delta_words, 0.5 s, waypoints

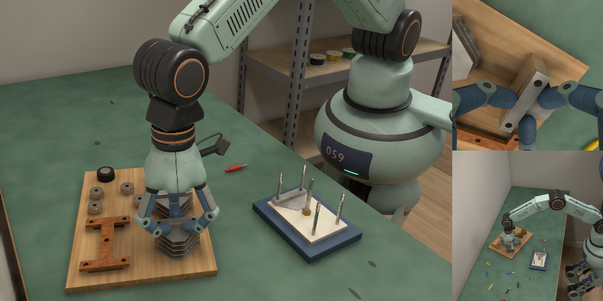R -62 441 496, 1 100 -5, 19 -5 -98, 23, tips 0 -20 133, 17 10 133, -16 9 133. Base. Camera 497, 2 52 86, 100 -3 0

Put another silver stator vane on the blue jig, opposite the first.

R right 0 close 12t500498500i491495500m509495500 B500500500
